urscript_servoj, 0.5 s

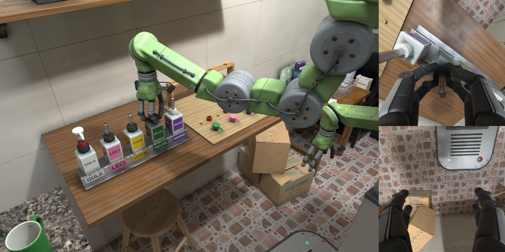R joints -3 -50 46 74 156 83 69, 252 -187 713, 0 0 -100, 0 100 0, 126, tips 18 -74 147, 18 74 147, -18 74 147, -18 -74 147. L joints 31 17 59 37 119 149 36, 523 467 1047, 0 0 -100, -62 78 0, 11, tips 19 13 145, 18 -14 144, -18 -11 144, -18 13 145. Torso joints 794. Base. Camera -244 773 1584, 70 -41 -58, -53 -85 -3
servoj([-0.0576, -0.8701, 0.8003, 1.2956, 2.7231, 1.4537, 1.2099]) # right
rq_move(0) # right
set_thumb([0.018, -0.074, 0.147]) # right
set_index([0.018, 0.074, 0.147]) # right
set_middle([-0.018, 0.074, 0.147]) # right
set_ring([-0.018, -0.074, 0.147]) # right
servoj([0.5478, 0.2997, 1.0258, 0.6479, 2.0834, 2.5942, 0.6348]) # left
rq_move(233) # left
set_thumb([0.019, 0.013, 0.145]) # left
set_index([0.018, -0.014, 0.144]) # left
set_middle([-0.018, -0.011, 0.144]) # left
set_ring([-0.018, 0.013, 0.145]) # left
set_torso([0.794])
set_base([0.000, 0.000, 0.0000])

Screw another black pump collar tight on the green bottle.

servoj([0.5461, 0.2804, 1.1857, 0.4301, 2.2011, 2.4420, -0.3400]) # left
rq_move(255) # left
set_thumb([0.018, -0.003, 0.136]) # left
set_index([0.018, 0.012, 0.131]) # left
set_middle([-0.018, 0.013, 0.131]) # left
set_ring([-0.018, -0.012, 0.131]) # left
set_base([0.000, 0.000, -0.0002])
